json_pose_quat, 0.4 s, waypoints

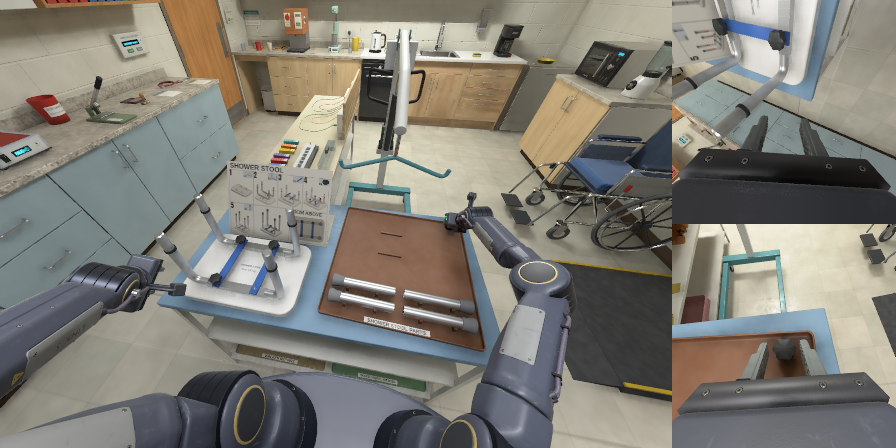R 803 -345 47, 65 -2 -76, -3 -100 1, 44. L 271 517 220, 45 45 -77, -88 8 -47, 45. Base. Camera 52 14 728, 69 12 -71, 18 -98 0
{"right": {"position": [0.803, -0.345, 0.047], "rotation": [0.008, 0.939, -0.014, 0.345], "gripper": 0.044}, "left": {"position": [0.271, 0.517, 0.220], "rotation": [0.339, -0.680, 0.650, -0.006], "gripper": 0.045}, "base": [0.000, 0.000, 0.000]}

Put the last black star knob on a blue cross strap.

{"right": {"position": [0.809, -0.345, 0.021], "rotation": [0.007, 0.937, -0.014, 0.348]}}
